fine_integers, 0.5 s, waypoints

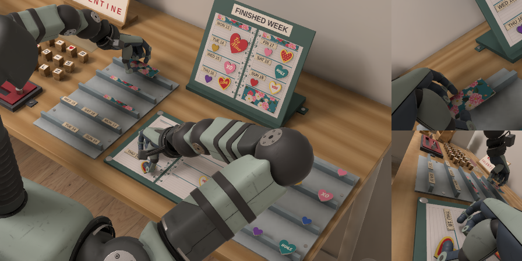R 429 -1 5, -20 33 -92, 70 71 11, 22, tips 13 15 91, 13 63 92, 6 36 62, -8 34 55. L 687 160 22, -5 -37 -93, -99 13 0, 19, tips 13 -16 91, 14 -59 92, 5 -36 57, -8 -35 51. Base. Camera -338 -545 1011, 63 34 -70, 47 -88 0
42855,-70,470,-10350,-26045,-3454,2180,1340,1524,9106,1345,6293,9178,553,3635,6207,-829,3384,5517,68724,15974,2202,18702,-21266,3655,1900,1343,-1587,9111,1401,-5855,9175,544,-3639,5738,-834,-3476,5148,0,0,0

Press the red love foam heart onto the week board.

42823,-164,164,-10364,-26019,-3422,2185,1345,1572,9029,1320,6319,9168,554,3651,6129,-830,3390,5463,68738,15993,2553,18716,-21257,3654,1604,1336,-1653,8971,1433,-5573,9084,542,-3639,5727,-833,-3426,5176,19,18,-2
